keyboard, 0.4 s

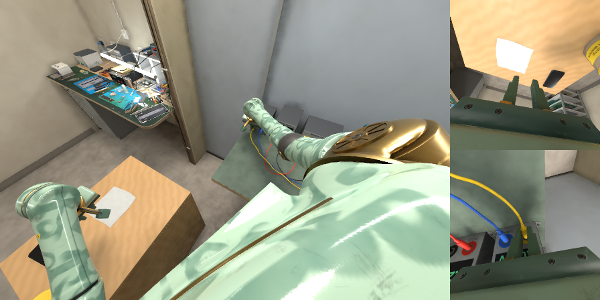R 170 610 649, 20 91 36, -87 -1 50, 11. L -457 517 147, -37 91 16, -36 1 -93, 26. Base. Head -40 52. Camera 661, 0 79 62, 100 0 0

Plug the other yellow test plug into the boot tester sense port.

R> a1 s1 z14
